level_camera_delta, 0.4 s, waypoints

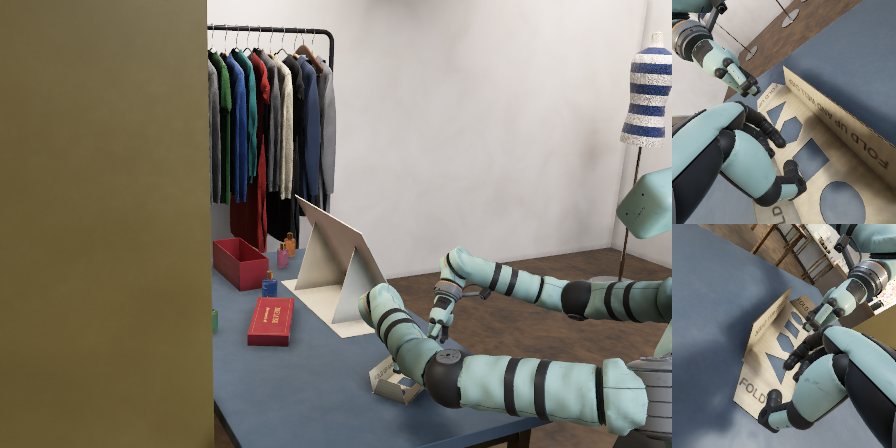R 259 679 1416, -6 99 -10, -55 -11 -83, 16, tips 14 19 91, 14 58 92, 5 36 63. L 171 681 1296, 0 100 0, -56 0 -83, 9, tips 14 -24 90, 14 -55 92, 5 -36 62. Base. Camera 707, 1 27 96, 100 -3 0

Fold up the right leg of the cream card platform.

R501509500502499499494t500505500i500497500m500500500 L500501499500500500501t500501501i500499500m500500500 B500500500
